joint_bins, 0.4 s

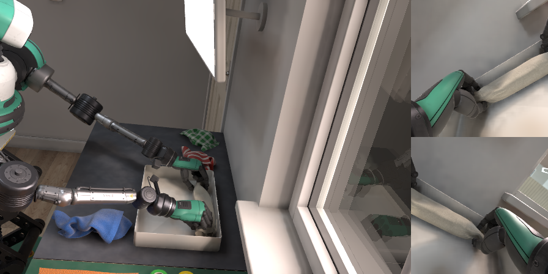R joints 73 43 -74 67 21 -19 64, 763 -254 28, 48 14 -87, 88 0 48, 12, tips 15 28 124, 15 65 126, 7 44 74, -10 41 65, -21 39 59. L joints 68 -1 -58 49 -7 -39 67, 762 -48 27, 46 -14 -87, -88 1 -47, 12, tips 16 -28 124, 15 -66 125, 7 -44 74, -10 -40 66, -21 -39 60. Torso joints 186. Base. Camera 622 -1222 808, 10 89 -44, 99 -5 13

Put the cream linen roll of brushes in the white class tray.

136 129 120 128 143 125 121 51 128 125 128 128 131 128 128 128 128 128 127 128 128 128 128 130 128 129 129 138 123 119 78 127 135 128 127 125 128 128 128 128 128 128 128 128 128 128 128 128 128 128
